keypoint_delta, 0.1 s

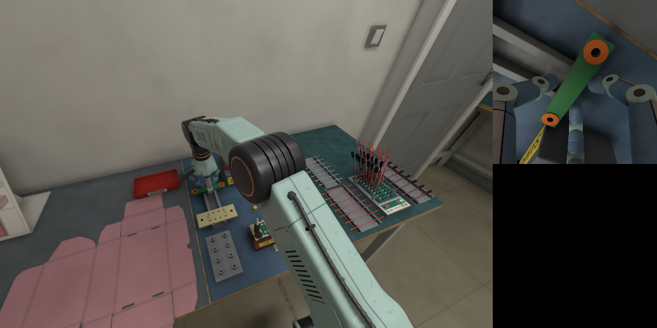R -149 578 520, 1 100 -3, -36 3 93, 38, tips 0 -30 146, 21 14 145, -21 14 145. Base. Camera 611, 0 66 75, 100 0 0

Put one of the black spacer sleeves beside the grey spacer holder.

R500490500505500488495500512t500497500i508503501m493504501 B500500500
